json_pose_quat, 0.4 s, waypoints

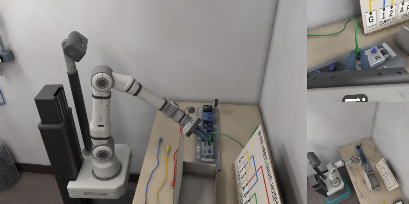R 588 -16 72, 79 -38 -49, -44 -90 0, 11. Base. Camera 437 -1088 965, -8 84 -54, 100 7 -5
{"arm": {"position": [0.588, -0.016, 0.072], "rotation": [0.115, 0.840, -0.192, 0.494], "gripper": 0.011}, "base": [0.000, 0.000, 0.000]}

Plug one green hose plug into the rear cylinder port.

{"arm": {"position": [0.588, -0.016, 0.066], "rotation": [0.115, 0.841, -0.192, 0.492], "gripper": 0.000}}
